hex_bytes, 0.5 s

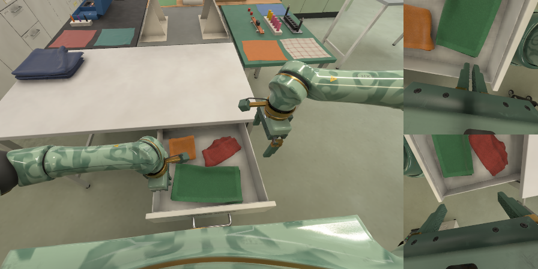R 191 435 283, 0 100 0, -8 0 100, 110. L -119 568 186, 9 100 1, 7 1 -100, 8. Base. Head -5 56. Camera 1413, 0 83 56, 100 0 0

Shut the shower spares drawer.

8008008008008008000006B9C078068BA93F820FFF800800800800800
